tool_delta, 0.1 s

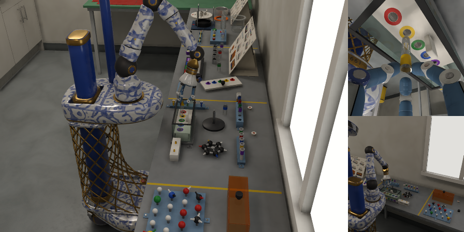R 27 1011 1674, -30 92 -25, 29 -16 -94, 16, tips 0 -17 146, 14 8 147, -13 7 146. Base. Camera 1173, -1 55 83, 100 1 0

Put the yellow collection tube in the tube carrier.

R500500501501506496499t500501499i500500500m500500500 B500500500
